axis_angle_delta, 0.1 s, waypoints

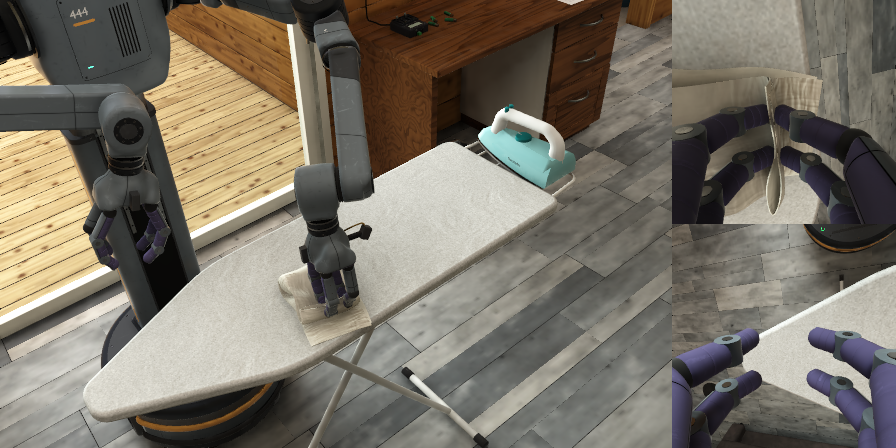R 495 -188 1073, -3 -26 -97, 10 96 -26, 44, tips 22 -31 176, 22 32 176, -22 32 176, -22 -32 176. L 741 109 919, 17 -4 -99, 96 -21 17, 0, tips 22 -2 174, 22 -21 175, -22 -15 175, -22 4 175. Camera 1505 -376 1865, -65 42 -63, 60 80 -8

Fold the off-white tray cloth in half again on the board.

right position: -0.1 0.0 0.0; gripper: 4.5; thumb: 0.0 -0.1 0.0; index: 0.0 0.1 0.0; middle: 0.0 0.0 0.0; ring: 0.0 0.0 0.0
left position: 0.9 -0.2 -0.7; rotation: -0.15 -0.96 -0.22 0.2; thumb: 0.0 -2.5 -1.7; index: 0.0 4.1 -2.2; middle: 0.0 4.2 -2.5; ring: 0.0 -3.8 -2.8
